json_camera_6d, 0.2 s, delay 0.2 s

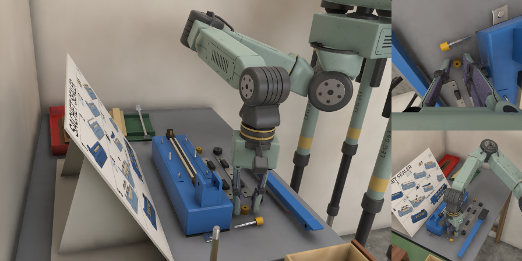R 103 146 723, -7 91 40, -100 -8 0, 25. Base. Camera 1201, 7 -91 -40
{"arm": {"position": [0.103, 0.146, 0.723], "rotation": [-0.028, 0.398, -0.917, -0.997, -0.076, -0.003], "gripper": 0.025}, "base": [0.000, 0.000, 0.000]}

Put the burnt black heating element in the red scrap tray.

{"arm": {"position": [0.104, 0.133, 0.718], "rotation": [-0.045, 0.397, -0.917, -0.996, -0.083, 0.013], "gripper": 0.026}, "base": [0.000, 0.000, 0.000]}
